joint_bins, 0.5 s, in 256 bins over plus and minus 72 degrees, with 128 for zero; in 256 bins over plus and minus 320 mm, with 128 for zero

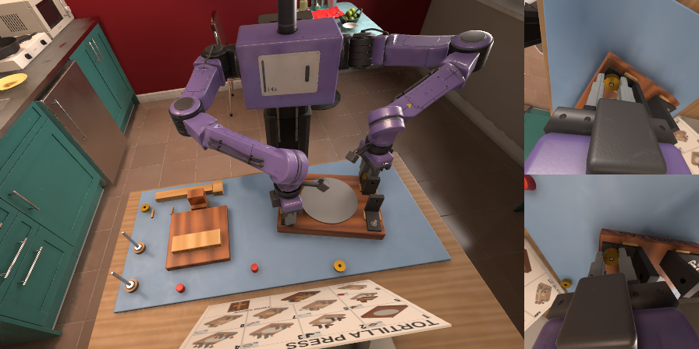R joints 88 15 90 73 53 108 -79, 562 -27 71, 0 0 -100, -98 -22 0, 27. L joints 110 61 65 121 -58 -93 -168, 431 224 71, 1 -1 -100, 96 29 1, 27. Torso joints 764. Base. Camera 950 -41 709, -65 -8 -76, -1 100 -9

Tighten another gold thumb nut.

117 127 143 127 108 141 229 0 134 126 121 128 129 131 193 103 128 128 128 128
